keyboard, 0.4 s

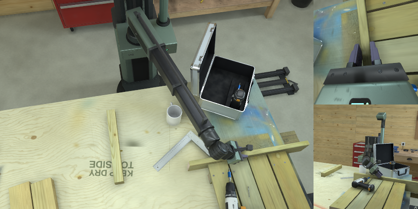R 414 1232 443, 77 62 15, 18 1 -98, 24. Base. Camera 2155, 0 87 50, 100 -1 0

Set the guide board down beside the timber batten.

> r38 x24
